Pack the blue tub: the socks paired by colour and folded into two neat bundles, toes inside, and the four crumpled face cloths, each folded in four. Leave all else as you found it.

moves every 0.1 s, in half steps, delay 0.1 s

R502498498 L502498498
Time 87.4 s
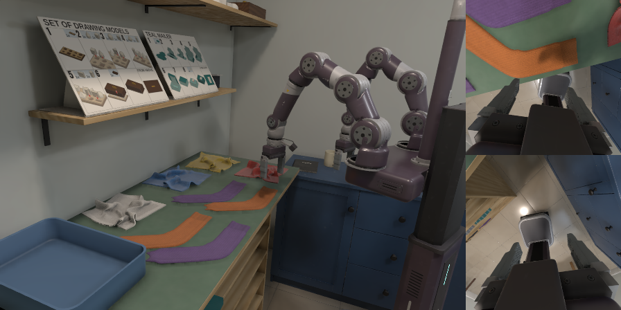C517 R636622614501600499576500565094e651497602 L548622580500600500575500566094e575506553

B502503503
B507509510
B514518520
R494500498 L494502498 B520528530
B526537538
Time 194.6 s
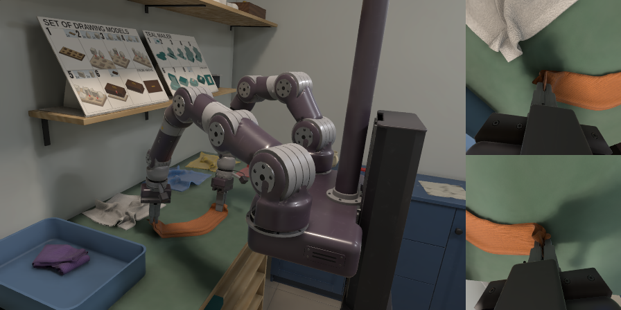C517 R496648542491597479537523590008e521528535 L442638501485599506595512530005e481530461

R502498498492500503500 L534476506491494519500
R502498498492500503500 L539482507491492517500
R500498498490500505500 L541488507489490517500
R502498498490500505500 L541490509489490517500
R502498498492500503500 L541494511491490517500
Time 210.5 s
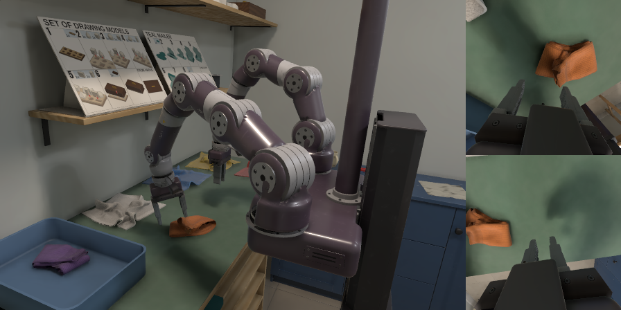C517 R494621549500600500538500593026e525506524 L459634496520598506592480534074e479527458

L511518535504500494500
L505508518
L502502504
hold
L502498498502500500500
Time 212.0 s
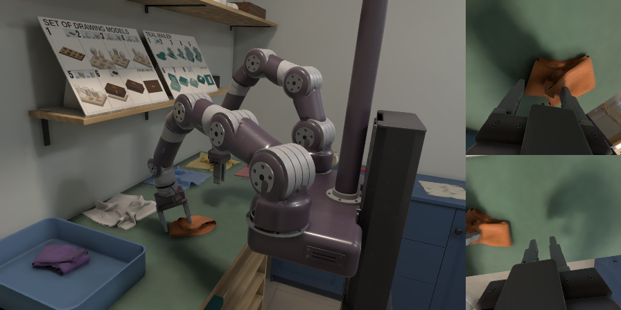C517 R494621549500600500538500593026e525506524 L461645502523597508591476533074e478538462

L500520496
L500512498
L502506498
hold
hold
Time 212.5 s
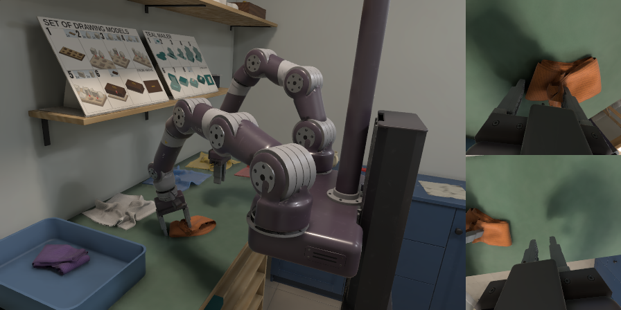C517 R494621549499600500538500593026e525506524 L461648502522597508591477533073e478540462

L504504498500500498496
L506504500
L508504499502502496496
L508504499
L510502499502500496496
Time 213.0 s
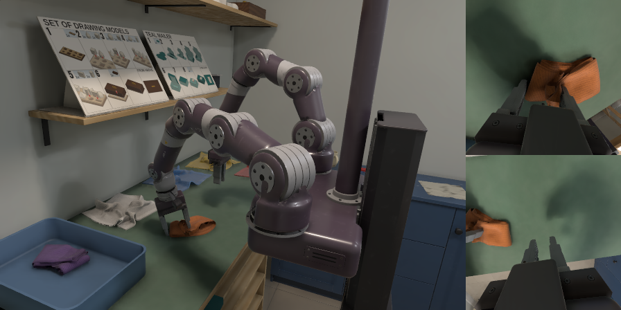C517 R494621549500600500538500593026e525506524 L461648502522597508591476533066e478540462

L510502501502500494500
L510502501502500494496
L510502501
L510502501502502496496
L510502501502502494500
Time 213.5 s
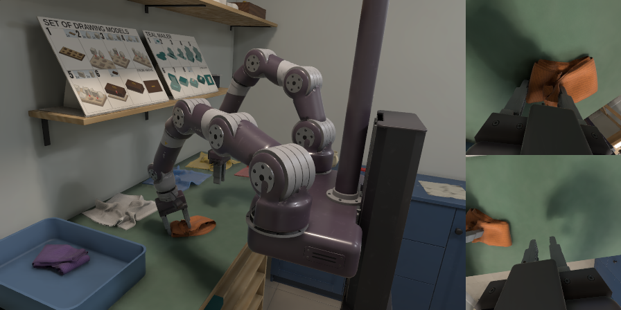C517 R494621549500600500538500593026e525506524 L463648503525596509590473533056e478540462

L508500501502500494496
L510502501502500496500
L508500501502500496496
L510500501
L508500501502502496496
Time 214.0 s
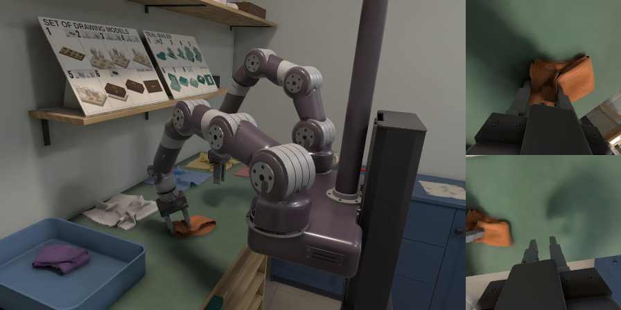C517 R494621549500600500538500593026e525506524 L464648503528595510589470533049e478541462

L506500502504502496500
L506498502504500498496
L506498500502500498500
L506498500502500496496
L506498500
